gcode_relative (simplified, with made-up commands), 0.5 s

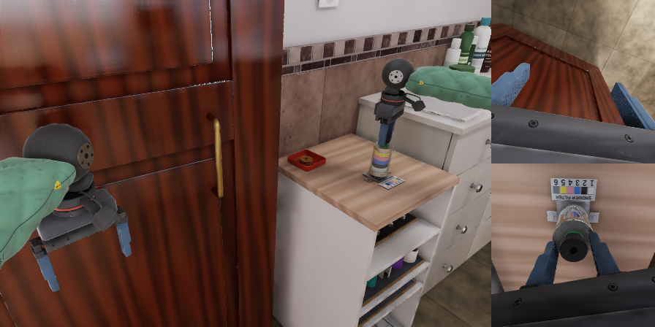R 729 -600 139, 0 1 -100, -15 99 1, 42. L 751 313 171, 0 0 -100, 0 100 0, 110. Base. Camera 244 397 596, 67 -57 -47, -65 -76 -1

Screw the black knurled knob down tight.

T1 G91 G1 X0.5 Y0.0 Z-0.1 A0.1 B0.1 C-3.4 S26.5
